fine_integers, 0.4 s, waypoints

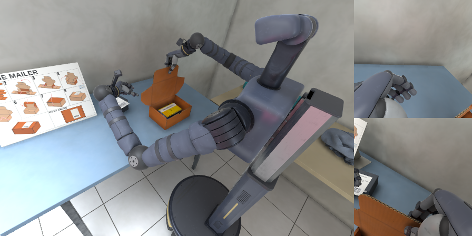R 549 -46 279, -2 26 -97, 100 -3 -2, 0, tips 15 40 124, 21 53 125, 4 53 125, -12 53 122, -28 52 110. L 605 153 187, -22 -82 -53, -97 26 1, 51, tips 15 -14 124, 21 -80 125, 4 -80 125, -12 -80 122, -27 -82 109. Base. Camera -30 614 703, 43 -62 -65, -73 -67 15
54919,-4576,27872,-21021,-20418,-2513,0,1519,3994,12434,2100,5252,12501,406,5313,12455,-1219,5273,12180,-2751,5165,10975,60512,15284,18746,13601,-17636,7420,5066,1499,-1424,12438,2072,-7989,12546,424,-7991,12520,-1220,-8013,12163,-2741,-8236,10916,0,0,0

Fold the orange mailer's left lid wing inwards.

54912,-4527,27907,-21068,-20361,-2534,13,1804,6354,11423,2007,4178,12048,431,4997,12275,-1187,4926,12042,-2662,4943,10897,59320,13137,18761,13534,-17762,7515,5113,1493,-1392,12439,2119,-7998,12547,420,-7945,12516,-1223,-7993,12161,-2738,-8317,10912,1,0,1
